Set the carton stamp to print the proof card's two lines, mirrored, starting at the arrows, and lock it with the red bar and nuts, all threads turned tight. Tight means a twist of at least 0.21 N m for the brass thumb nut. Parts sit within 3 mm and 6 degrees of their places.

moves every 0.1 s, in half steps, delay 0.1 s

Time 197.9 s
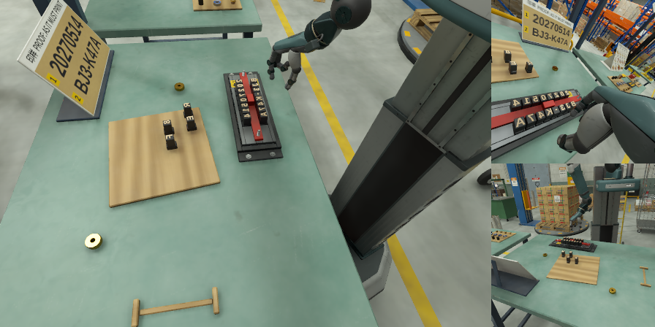C553 R524612402492599487429504570026t515518624i515575625m506543574e530476409

R411500403502454499500
R409500403502458499500
R409498403503460501500
R411498403504460501500
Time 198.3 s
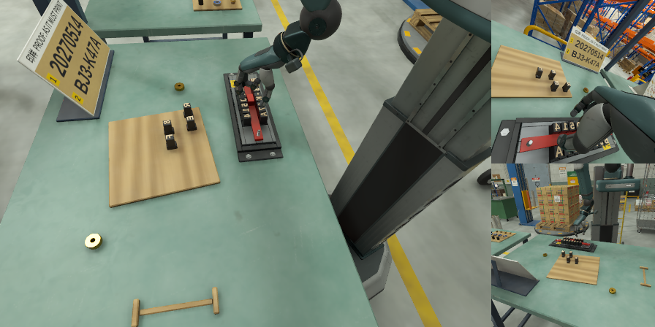C553 R505612383497599487410503544026t515518624i515575625m506543574e520473387

R413498402504464501500
R413498402503466501500
R414498404503468501500
R414498404503470501500
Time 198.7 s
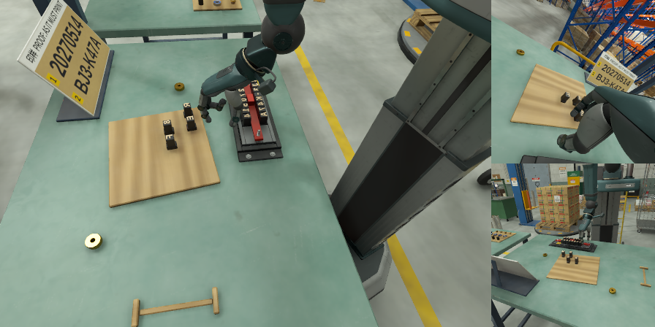C553 R486612363500600490402502518026t515518624i515575625m506543574e517471368

R414500404503472501500
R414500406503474501500
R417498407503476501500
R416498405503478501500
